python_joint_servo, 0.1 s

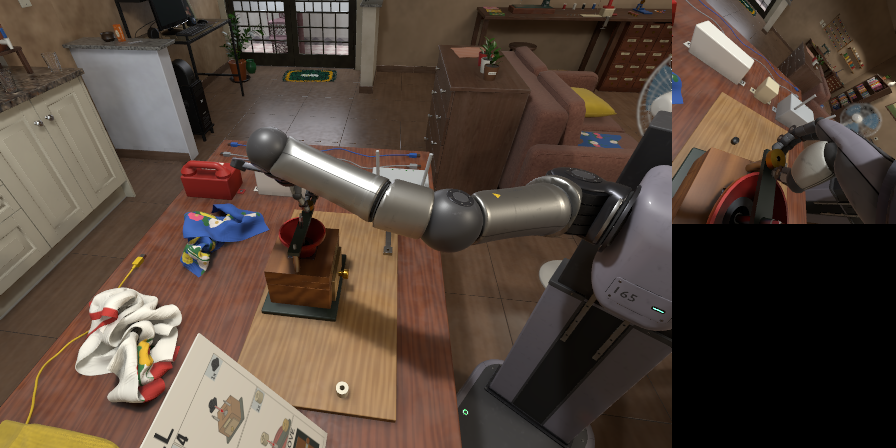R joints 101 15 -99 58 46 -100 86, 337 -563 1058, -1 0 -100, -98 -20 1, 14, tips 3 27 102, 21 52 104, 9 55 105, -9 36 46. Torso joints 753. Base. Camera 713 -104 1501, -54 -54 -65, -70 72 -1
arm.servo_j([1.757, 0.262, -1.726, 1.015, 0.802, -1.753, 1.509])
arm.gripper.move(0.014)
arm.move_thumb(0.003, 0.027, 0.102)
arm.move_index(0.021, 0.052, 0.104)
arm.move_middle(0.009, 0.055, 0.105)
arm.move_ring(-0.009, 0.036, 0.046)
torso.move(0.753)
base.move(0.000, 0.000, 0.000)

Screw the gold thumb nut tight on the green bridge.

arm.servo_j([1.762, 0.272, -1.725, 0.999, 0.804, -1.774, 1.533])
arm.gripper.move(0.000)
arm.move_thumb(0.026, 0.063, 0.081)
arm.move_index(0.017, 0.033, 0.095)
arm.move_middle(0.004, 0.033, 0.093)
